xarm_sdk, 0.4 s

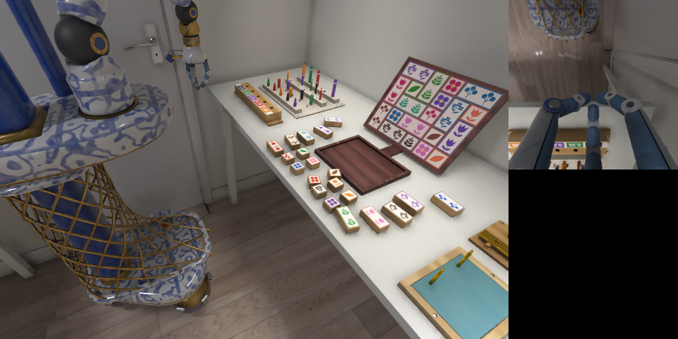R 368 209 892, 0 0 -100, 49 87 0, 10, tips 0 -13 147, 11 6 147, -11 7 147. Base. Camera 152 -796 1312, 31 69 -65, 91 -42 -2
arm.set_servo_cartesian([367.7, 209.1, 892.2, 179.8, 0.2, 150.6])
arm.set_gripper_position(60)
arm.move_thumb(0.0, -12.9, 146.8)
arm.move_index(11.4, 6.3, 147.0)
arm.move_middle(-11.3, 6.8, 146.5)
base.move(0.0, 0.0, 0.0)

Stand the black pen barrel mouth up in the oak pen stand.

arm.set_servo_cartesian([368.1, 209.4, 891.9, 179.8, 0.1, 150.6])
arm.move_thumb(0.0, -13.1, 146.9)
arm.move_index(11.4, 6.2, 147.0)
arm.move_middle(-11.6, 7.0, 146.7)
base.move(-92.1, -1.2, -0.2)
